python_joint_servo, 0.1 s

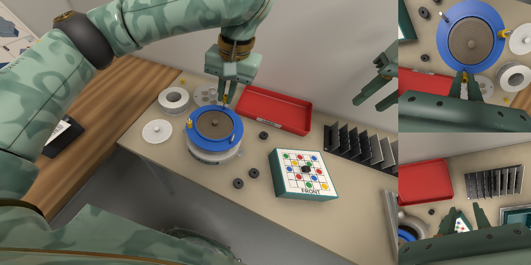R joints 135 48 -113 92 -104 108 11, 561 -284 167, 0 1 -100, -9 -100 -1, 37. L joints 106 18 -77 95 137 -129 -67, 517 44 130, 1 0 -100, 17 99 0, 14. Torso joints 188. Base. Head 17 56. Camera 205 21 408, 54 17 -83, 30 -95 0
right.servo_j([2.363, 0.830, -1.965, 1.611, -1.822, 1.878, 0.198])
right.gripper.move(0.037)
left.servo_j([1.856, 0.314, -1.348, 1.650, 2.397, -2.244, -1.167])
left.gripper.move(0.014)
torso.move(0.188)
base.move(0.000, 0.000, 0.000)
head.move(0.302, 0.972)

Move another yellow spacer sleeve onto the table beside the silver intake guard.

left.servo_j([1.937, 0.311, -1.364, 1.612, 2.485, -2.268, -1.150])
left.gripper.move(0.006)
